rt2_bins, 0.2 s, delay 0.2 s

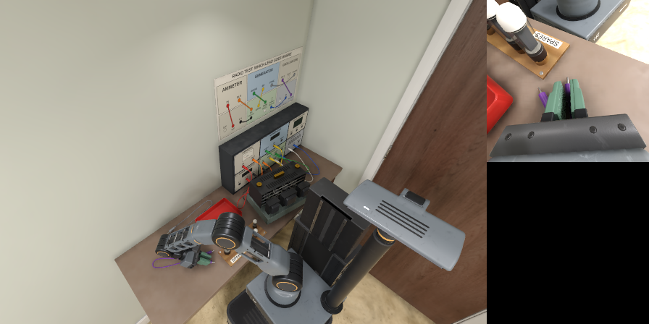R 268 -270 22, -62 57 -55, 68 73 0, 12. Base. Camera 435 188 1039, -46 -57 -68, -79 62 1

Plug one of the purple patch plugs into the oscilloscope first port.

0 130 127 135 126 123 119 255 128 128 128
